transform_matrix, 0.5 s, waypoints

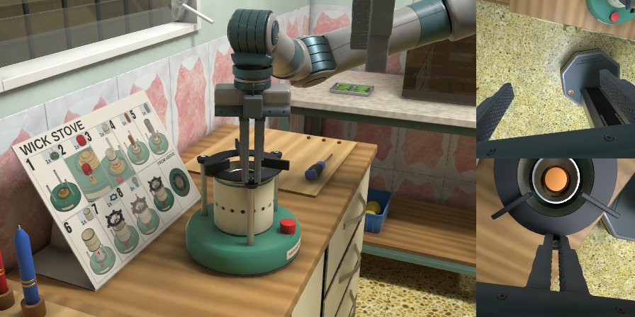R 592 93 1054, 0 0 -100, -100 -6 0, 10. L 435 274 1318, 0 0 -100, 0 -100 0, 128. Base. Camera 563 993 1455, 6 -92 -38, -100 -6 0
right matrix: 0.063 -0.998 0.004 0.592 -0.998 -0.063 0.000 0.093 0.000 -0.004 -1.000 1.054; gripper: 0.010
left matrix: 1.000 0.000 -0.002 0.435 0.000 -1.000 0.000 0.274 -0.002 0.000 -1.000 1.318; gripper: 0.128
base: 0.000 0.000 0.000

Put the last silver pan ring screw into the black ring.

right matrix: 0.079 -0.997 0.002 0.592 -0.997 -0.079 -0.002 0.093 0.002 -0.002 -1.000 1.052; gripper: 0.025
left matrix: 1.000 0.000 -0.002 0.435 0.000 -1.000 0.001 0.274 -0.002 -0.001 -1.000 1.318
